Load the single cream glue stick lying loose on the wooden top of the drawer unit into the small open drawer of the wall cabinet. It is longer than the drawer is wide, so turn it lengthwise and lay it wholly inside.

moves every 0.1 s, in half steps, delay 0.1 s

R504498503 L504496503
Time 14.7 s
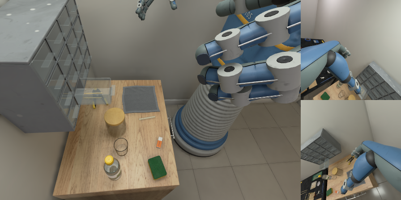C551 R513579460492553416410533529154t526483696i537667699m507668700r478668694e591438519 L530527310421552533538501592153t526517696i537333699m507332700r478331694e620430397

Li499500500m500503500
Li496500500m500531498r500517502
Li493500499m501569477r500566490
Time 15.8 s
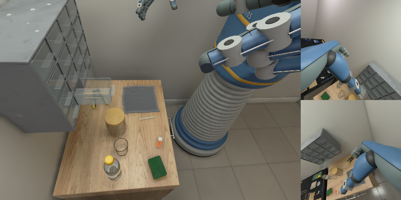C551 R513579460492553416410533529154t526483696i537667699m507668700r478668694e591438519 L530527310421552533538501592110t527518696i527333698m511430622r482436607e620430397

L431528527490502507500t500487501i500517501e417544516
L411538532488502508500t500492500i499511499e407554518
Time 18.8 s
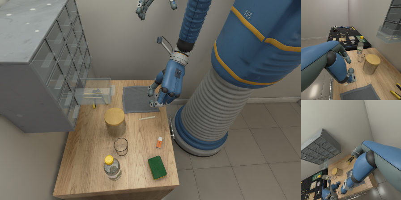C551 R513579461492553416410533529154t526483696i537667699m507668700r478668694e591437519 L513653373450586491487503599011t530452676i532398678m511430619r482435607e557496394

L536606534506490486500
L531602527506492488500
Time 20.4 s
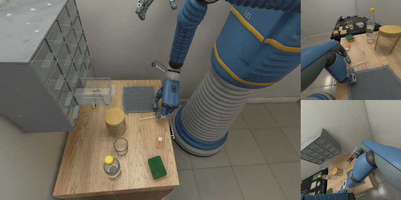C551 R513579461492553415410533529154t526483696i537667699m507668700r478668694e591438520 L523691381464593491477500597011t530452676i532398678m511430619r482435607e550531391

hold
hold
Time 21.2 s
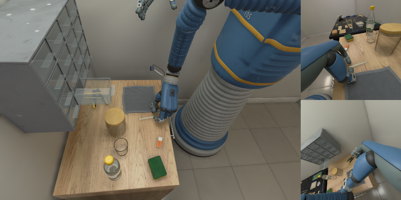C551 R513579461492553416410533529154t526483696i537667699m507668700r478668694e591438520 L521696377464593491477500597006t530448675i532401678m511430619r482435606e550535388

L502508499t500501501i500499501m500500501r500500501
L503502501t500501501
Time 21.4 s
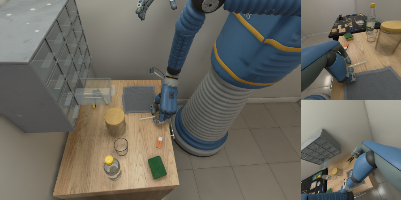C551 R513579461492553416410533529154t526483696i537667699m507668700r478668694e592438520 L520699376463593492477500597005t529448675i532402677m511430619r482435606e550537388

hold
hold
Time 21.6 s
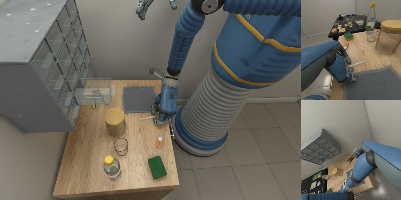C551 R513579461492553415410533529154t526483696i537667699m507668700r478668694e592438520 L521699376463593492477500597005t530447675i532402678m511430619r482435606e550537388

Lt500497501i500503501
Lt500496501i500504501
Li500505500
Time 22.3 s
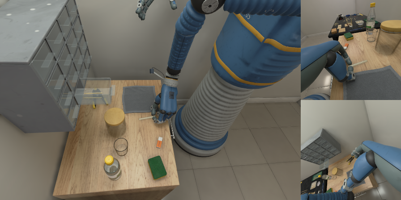C551 R513579461492553415410533529154t526483696i537667699m507668700r478668694e591438520 L520699376463593492477500597000t530442676i533408679m511430620r482435606e550537388

Lt500501500i500501500
Lt500498499i500503498m500500499r500500499
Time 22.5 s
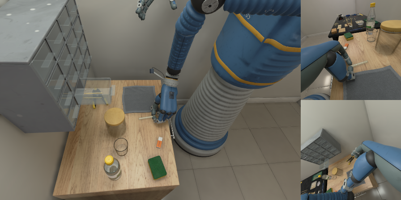C551 R513579461492553415410533529154t526483696i537667699m507668700r478668694e591438520 L520699376463593492477500597000t530441676i533411679m511430620r482435606e550537388

Lt500497499i500504498m500500496r500500496
Lm500501495r500500495
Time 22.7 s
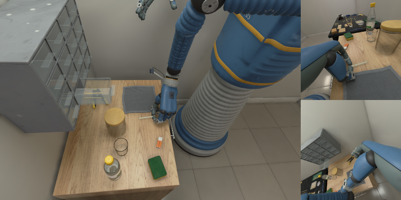C551 R513579461492553415410533529154t526483696i537667699m507668700r478668694e591438520 L520699376463593492477500597000t530442676i533411678m511430619r482435606e550537388

L504494498m500501495r500500495
L504488498t500497499m500500495r500499496
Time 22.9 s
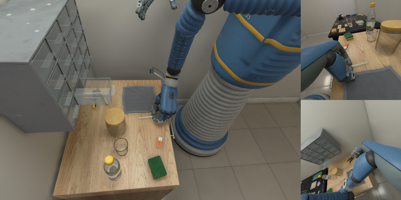C551 R513579461492553415410533529154t526483696i537667699m507668700r478668694e591438520 L520699376463593492477500597000t530441676i533412678m511431616r482435603e550537388

L502478499m500500496r500499496
L502468499t500496499i500503499m500500495r500499496
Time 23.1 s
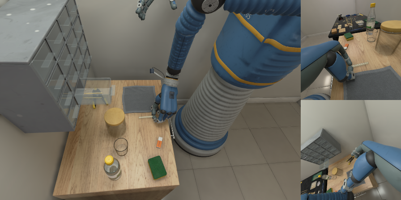C551 R513579461492553415410533529154t526483696i537667699m507668700r478668694e591438520 L521698376463593492477500597000t530441676i533412678m511431613r482435600e550536388

L502456499t500497499i500502499m500499496r500499496
L502450499r500499498
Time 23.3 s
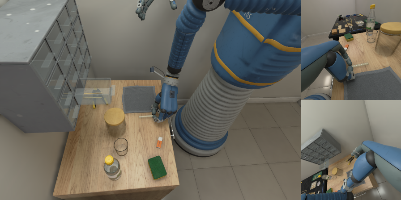C551 R513579461492553415410533528154t526483696i537667699m507668700r478668694e591438520 L521696376463593492477499597000t529441676i533412678m511431610r482434597e550534387

L502462499
hold
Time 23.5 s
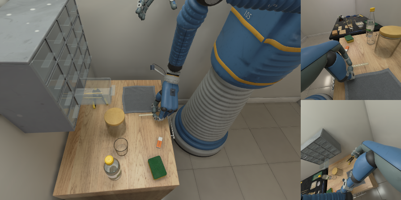C551 R513579461493553415410533528154t526483696i537667699m507668700r478668694e591438520 L521691376463593492477499597000t529441676i533412679m511430608r482434595e550530387

L502496499i501503498m500499498r500499499
Li500502499m500499499
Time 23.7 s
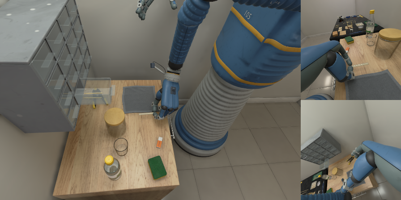C551 R513579461492553415410533528154t526483696i537667699m507668700r478668694e591438520 L521689376463593492477499597000t529441676i533412679m511430607r482433595e550528386

Lr499500500
L502478499m500500501r500501501
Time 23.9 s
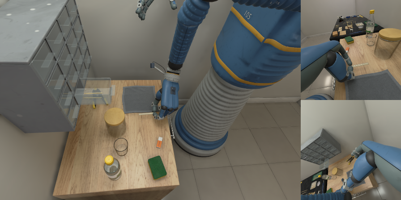C551 R513579461492553415410533529154t526483696i537667699m507668700r478668694e591438520 L521689376463593492477500597000t529441676i533412678m511429606r482433594e550528386

L504446498499500503500
L503412496498500505500
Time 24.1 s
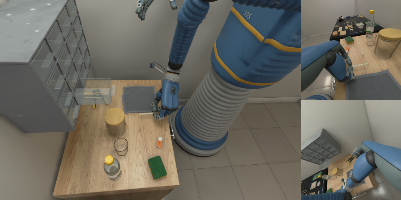C551 R513579461492553415410533529154t526483696i537667699m507668700r478668694e592438520 L521689376463593492477500597000t529441676i533412679m511429607r481433595e550527387

L505394493497500508500
L506386488495500513500i501503499
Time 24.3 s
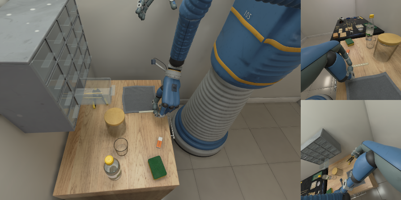C551 R513579461493553415410533528154t526483696i537667699m507668700r478668694e592438520 L521681376462592491477500597000t529441676i533412679m511429607r482434595e551520386

L507384483495500518500m500500499r500499499e519410511
L504384480493500519500t501496498i501504498m500500497r500499497e521410507
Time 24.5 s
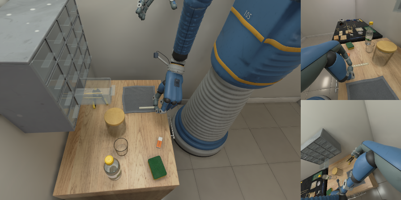C551 R513579461493553415410533528154t526483696i537667699m507668700r478668694e591438520 L521668375457590490478500597000t529441676i533412679m511429607r482434595e553506387

L496384478495500518500m500499496r500499497e525412501
L486386476495500513500t501495498i501505498m500499496r500499497
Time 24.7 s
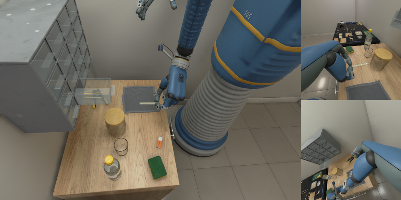C551 R513578461493553415410533528154t526483696i537667699m507668700r478668694e591437520 L521659373452587490478499598000t529441676i534412679m511429606r482433594e554501387

L478386473496500511500
L468388471496500506500r500499498
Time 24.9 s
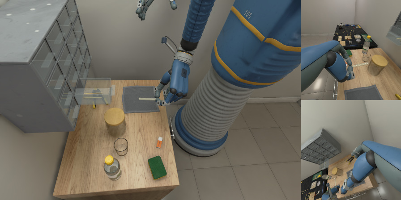C551 R513579461493553415410533528154t526483696i537667699m507668700r478668694e591437520 L519646371447584489478499598000t529441676i534413679m511428602r482432591e559488385

L463390469497500504500i500505497m500500499
L456390468497502504500
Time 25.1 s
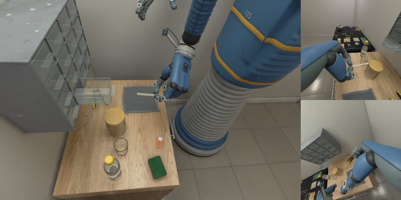C551 R513579461493553415410533528154t526483696i537667699m507668700r478668694e591437520 L517638369446583489479500598000t529441676i534413679m511428602r481432591e561483384

L453392467499502503500
L447396468500502500500
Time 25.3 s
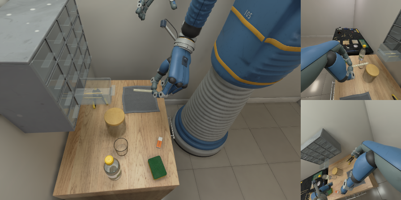C551 R513579461493553415410533528154t526483696i537667699m507668700r478668694e591437520 L511625365445583489480500598000t529441676i533413679m511428601r481431590e568471378

L438400468501502497500
L427408469500502496500
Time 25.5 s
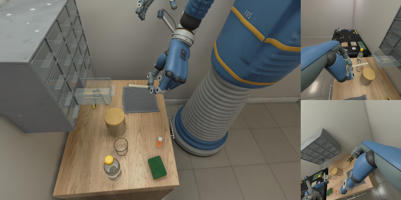C551 R513579461493553415410533528154t526483696i537667699m507668700r478668694e591437520 L506616362446583489480500598000t529441676i533413679m511428601r481431590e573464373

L416418469499502494500i501504498
L409434473500502491500
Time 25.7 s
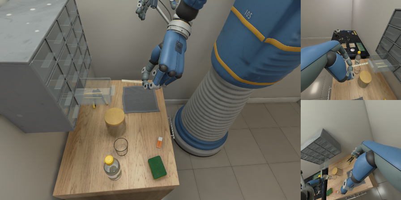C551 R513579461493553415410533528154t526483696i537667699m507668700r478668694e591437520 L501609360447584490481500598000t529441676i533413679m511428601r481431590e575462371

L406452476502502490500
L411470481502502490500
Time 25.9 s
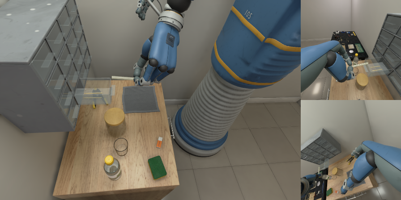C551 R513579461492553415410533529154t526483696i537667699m507668700r478668694e591437519 L490602357452587491481500598000t529441676i533413679m511428601r481431590e576461365

L420486486502504490500i501505497
L431494491501504493500
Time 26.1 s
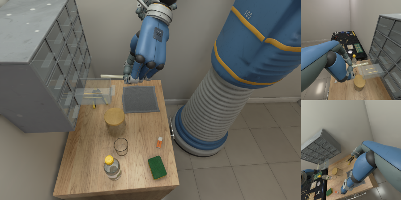C551 R513579461492553416410533529154t526483696i537667699m507668700r478668694e591437519 L483600356455589491481500598000t529441676i533413679m511428601r481431590e575462363

L444500494500502496500
L461500497499502498500
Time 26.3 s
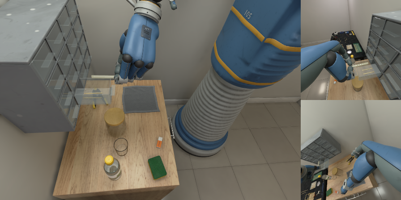C551 R513579461492553416410533529154t526483696i537667699m507668700r478668694e591437519 L475600354459591493482500598000t529441676i534413679m511428601r481431590e572468361

L482500500
hold
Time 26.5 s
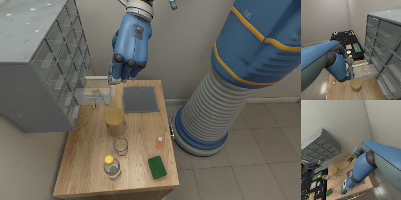C551 R513579461492553416410533529154t526483696i537667699m507668700r478668694e591437519 L472600354461592493482500598000t529441676i534413679m511428601r481431590e571469361

hold
Lt501496498i500503498
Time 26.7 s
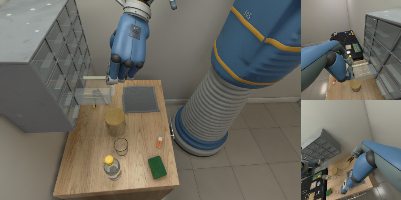C551 R513579461492553416410533529154t526483696i537667699m507668700r478668694e591437519 L471600354460592493483501599000t529441676i534413679m511428601r481431590e571469362

Lt501498499i500502499m500501502r500501502
Lm500501504r500501503
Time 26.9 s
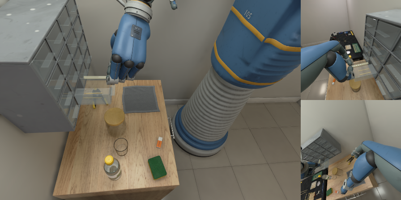C551 R514578461492553416410533529154t526483696i537667699m507668700r478668694e591437519 L471600354460591493483501599000t529441676i533412679m511428601r481431590e571469362

L501500502m500501505r500501504
L502498504r500501503
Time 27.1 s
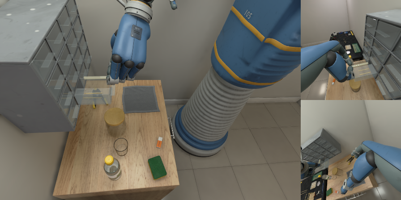C551 R513579461492553416410533529154t526483696i537667699m507668700r478668694e591437519 L471600354460591493483501599000t529441676i533412679m511429604r482432592e571469362

hold
hold
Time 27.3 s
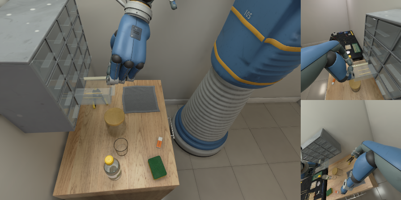C551 R513579461492553416410533529154t526483696i537667699m507668700r478668694e591437519 L471600354460591493483501599000t530441676i533412679m511429606r482433594e570469362

hold
hold
